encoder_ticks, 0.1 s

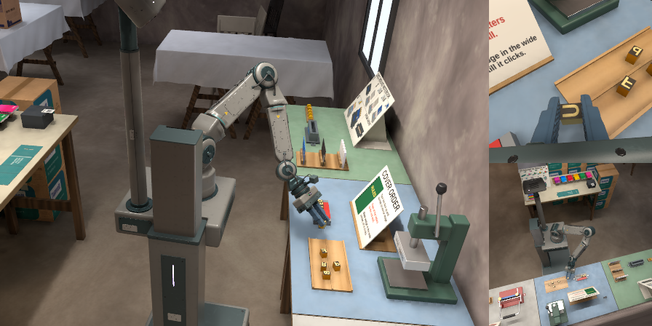R joints 26 61 -44 135 22 -28 -130, 114 -463 81, -34 -70 -63, -90 43 0, 23. Torso joints 588. Base. Camera -1305 -347 1107, 86 11 -50, 16 -99 6
2346,2737,1547,3579,2298,1726,564,23,588,0,0,2048

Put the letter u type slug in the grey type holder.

2168,2860,1412,3467,2538,2060,573,12,587,0,0,2048
